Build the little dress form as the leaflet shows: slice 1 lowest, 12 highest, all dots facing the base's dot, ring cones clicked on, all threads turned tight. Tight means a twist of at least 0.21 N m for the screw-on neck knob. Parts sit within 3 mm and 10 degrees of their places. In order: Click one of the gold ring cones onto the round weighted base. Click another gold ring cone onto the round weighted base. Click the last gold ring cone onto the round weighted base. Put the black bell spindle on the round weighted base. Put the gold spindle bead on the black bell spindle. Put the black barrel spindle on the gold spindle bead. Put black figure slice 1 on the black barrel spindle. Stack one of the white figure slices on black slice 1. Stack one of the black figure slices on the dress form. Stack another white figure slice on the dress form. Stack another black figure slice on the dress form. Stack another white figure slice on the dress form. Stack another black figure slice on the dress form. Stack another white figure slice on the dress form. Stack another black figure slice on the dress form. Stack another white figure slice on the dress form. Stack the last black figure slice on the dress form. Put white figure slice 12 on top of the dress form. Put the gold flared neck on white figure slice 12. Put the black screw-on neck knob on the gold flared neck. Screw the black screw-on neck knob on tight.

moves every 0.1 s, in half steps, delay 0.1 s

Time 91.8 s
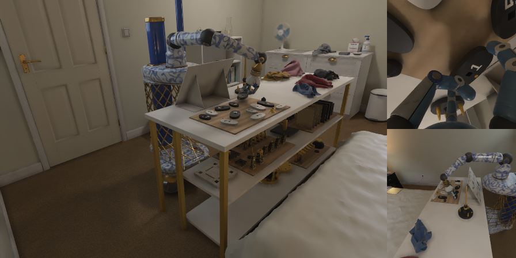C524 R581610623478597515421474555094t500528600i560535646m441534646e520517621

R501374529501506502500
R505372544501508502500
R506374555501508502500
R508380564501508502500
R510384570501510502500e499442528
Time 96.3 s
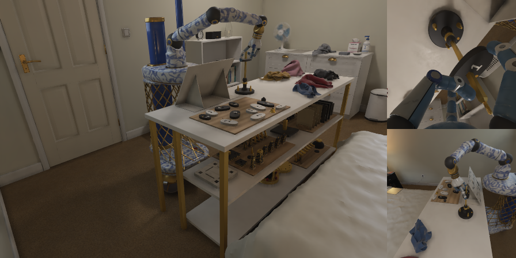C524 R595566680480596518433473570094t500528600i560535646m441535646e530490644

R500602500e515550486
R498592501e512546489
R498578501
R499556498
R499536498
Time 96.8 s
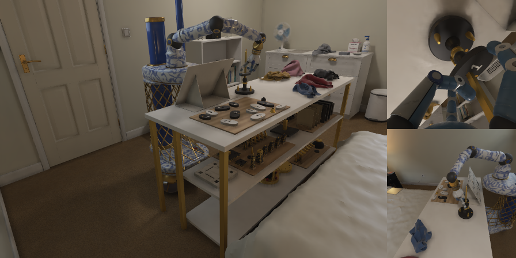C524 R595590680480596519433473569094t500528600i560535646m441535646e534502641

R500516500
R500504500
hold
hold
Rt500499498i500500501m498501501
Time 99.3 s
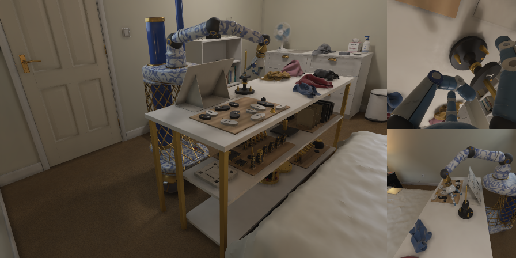C524 R598590655488596524460473587112t500527599i572541646m429541646e529504634

R472524391500576500500t500499498e440498443
R470522393500578500500t500499499e440494450
R470520395500578500500
R467522395500578500500
R466522393500576500500
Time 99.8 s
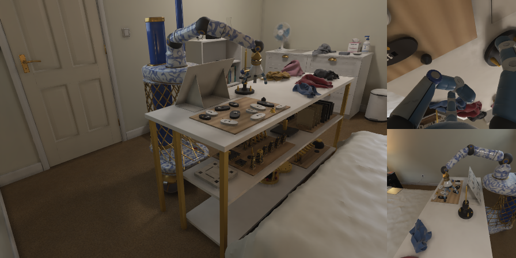C524 R591596627506596526526473593111t500526596i571541646m429541646e514503620

R469522391500576500500t500501501
R469524388499572498500
R468526387499566498500t500501501
R469530391499556498500t500501501
R472536401500546500500t500501502
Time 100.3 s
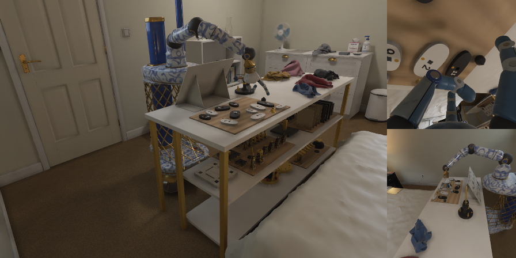C524 R584603598521596517576473559112t500527597i571541646m429541646e504504613

R480540433500530500500
R488536464t500499498
R495524486497504500500t500499498
hold
Rt500499499
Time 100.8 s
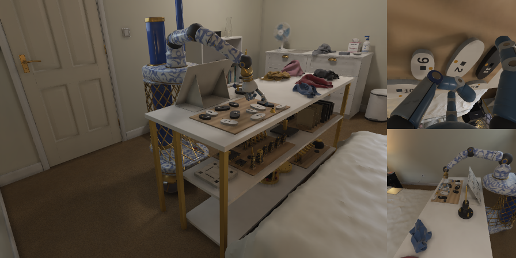C524 R580611585524596513586473544112t500527597i571541646m429541646e502511611

hold
R500502500
R500514500
R500528500t500501501
R500536500
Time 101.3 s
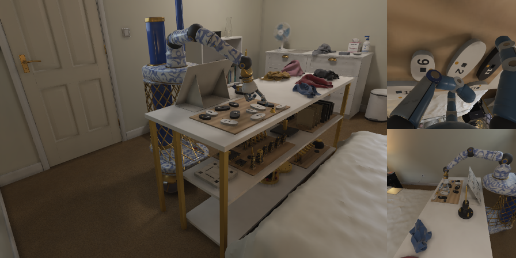C524 R580613586524596513586473544111t500526596i571541646m429541646e502512611

R500536500t500501501
R500522500t500501502
hold
hold
R500500500t500499498
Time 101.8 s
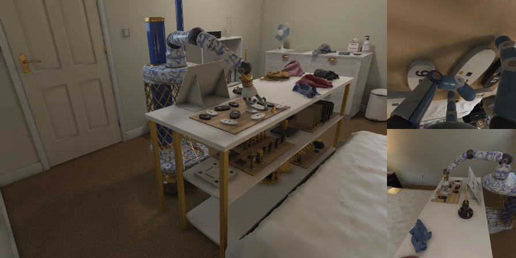C524 R580619586524596513586473544112t500528599i571541646m429541646e504516611

Ri499500499m501499499
hold
Rt500499499i499499500m502499500
Ri497498500m504498500
Ri496498501m505498501
Ri496498500m504498500
Rt500501501i496498500m505497500
Ri496498500
Rt500501501i496498500
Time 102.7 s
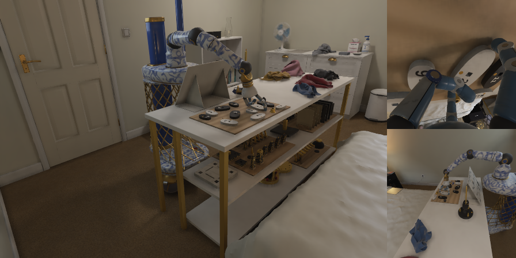C524 R580619586524596513586473544101t500526596i565538646m436537646e504516611

Rt500501502i495497501m503499501
Ri493496501m504499501
Ri491496501m505499501
Rt500499498i490496501m507498502
R498496501i490497502m509498502
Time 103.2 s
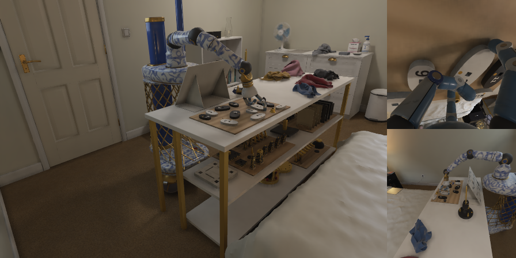C524 R580619586524596513586473544099t500528599i563535646m437536646e504516611

R500480503i490499502m511498502
R500460507
R501440532500502500500e482444503
R501424559500508500500
R500414584500518500500
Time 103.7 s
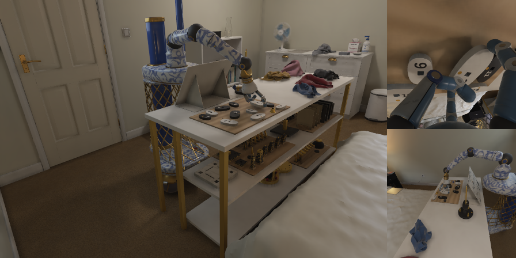C524 R580612588524596512586473544097t500526597i562534646m437535646e502510611

R500410597501526502500
R499410603503532500500
R499412606503538500500
R500414607503544500500
R503416608503548500500
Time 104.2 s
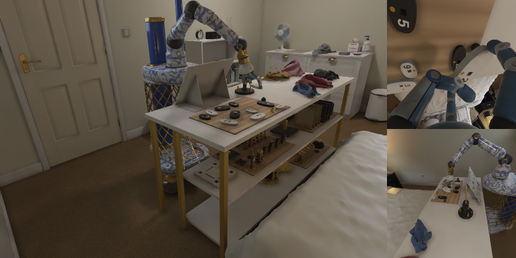C524 R580589612527596506594473521096t500526597i561534647m438535647e500479624

R506414608503550500500
R507414610501554502500
R508416608501556502500
R508416608501556502500
R507416610501552502500
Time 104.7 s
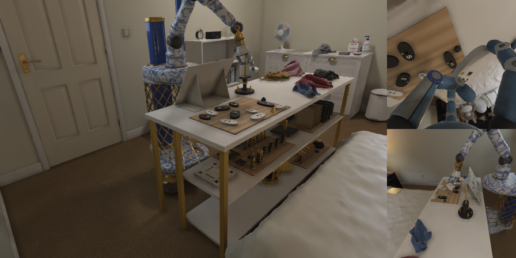C524 R581568638526596493593473476096t500526597i561534647m438535647e501456654

R507418610500550500500
R507422610500546500500
R506424612501542502500
R503428615501536502500
R503436615500528500500
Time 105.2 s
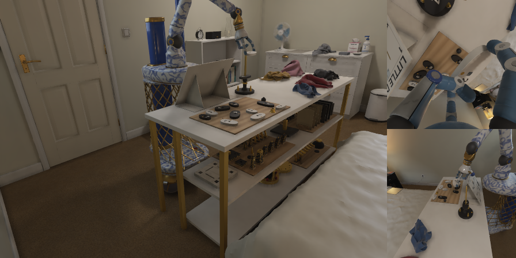C524 R582547666521596482574472439096t500526597i561534647m438535647e497448676

R503456608500518500500
R502480593
R502506563
R502520536
R501518514
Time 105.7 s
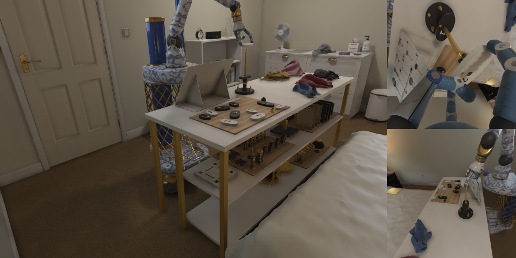C524 R582538691518596479565472429096t500526597i561534647m438535647e498447684

hold
hold
hold
R500500500
R500502500498500497500
R500504503494500495500
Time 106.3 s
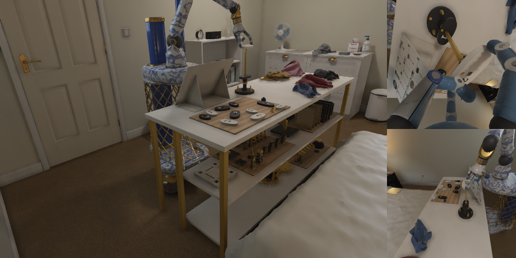C524 R582540693518596479565472429096t500526597i561534647m438535647e499448684

R498506504492500493500
R496506505491500492500
R497506502491500492500
R498506504492500493500
R500508503
